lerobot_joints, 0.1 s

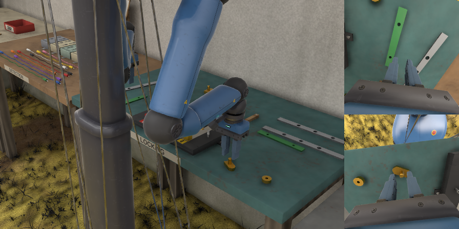R joints -5 -35 131 0 -96 0, 221 -203 54, 0 0 -100, -8 100 0, 28. L joints 46 -1 111 0 -110 -41, 320 462 89, 0 0 -100, -9 100 0, 21. Torso joints 787. Base. Camera -710 -920 769, 61 65 -44, 73 -68 0
{"right_j1.pos": -5.0, "right_j2.pos": -35.0, "right_j3.pos": 130.8, "right_j4.pos": 0.1, "right_j5.pos": -95.9, "right_j6.pos": 0.4, "right_grip.pos": 30, "left_j1.pos": 45.8, "left_j2.pos": -0.6, "left_j3.pos": 110.8, "left_j4.pos": 0.2, "left_j5.pos": -110.2, "left_j6.pos": -40.6, "left_grip.pos": 23, "t1.pos": 786.7, "forward.pos": 0.0, "left.pos": 0.0, "turn_left.pos": 0.0}

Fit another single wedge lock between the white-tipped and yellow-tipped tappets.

{"right_j1.pos": -5.0, "right_j2.pos": -34.9, "right_j3.pos": 129.9, "right_j4.pos": 0.0, "right_j5.pos": -95.2, "right_j6.pos": 0.2, "right_grip.pos": 30, "left_j1.pos": 45.8, "left_j2.pos": -0.6, "left_j3.pos": 110.8, "left_j4.pos": 0.2, "left_j5.pos": -110.2, "left_j6.pos": -40.6, "left_grip.pos": 23, "t1.pos": 786.6, "forward.pos": 0.0, "left.pos": -0.2, "turn_left.pos": 0.0}
